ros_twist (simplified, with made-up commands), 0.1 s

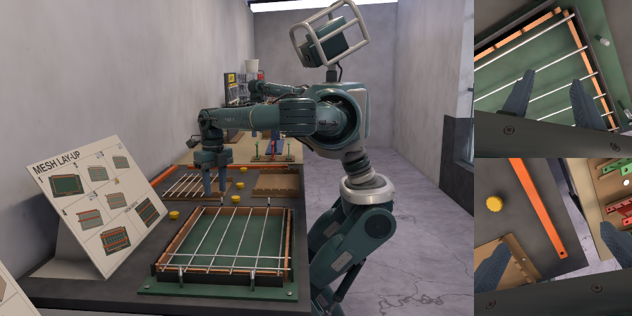R 329 -339 160, -1 -1 -100, -19 -98 1, 110. L 390 343 101, 1 1 -100, -65 -76 -1, 44. Base. Camera 146 1391 436, 16 -96 -22, -99 -15 -5

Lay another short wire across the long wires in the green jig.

right_twist: {linear: {x: 0.000, y: 0.000, z: 0.000}, angular: {x: 0.00, y: 0.00, z: 0.00}}
right_gripper: {position: 0.110}
left_twist: {linear: {x: 0.071, y: -0.222, z: 0.022}, angular: {x: 0.02, y: 0.00, z: -0.59}}
left_gripper: {position: 0.044}
cmd_vel: {linear: {x: 0.000, y: 0.000}, angular: {z: 0.00}}
